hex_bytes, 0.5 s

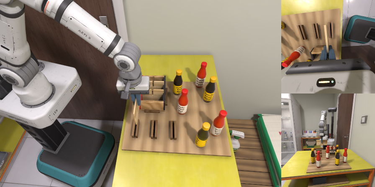R -58 603 459, 4 100 -1, -99 4 10, 4. Base. Camera 1600, -6 77 64, 100 7 0

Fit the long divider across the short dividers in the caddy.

30468C69E9777D5808FFF800800800
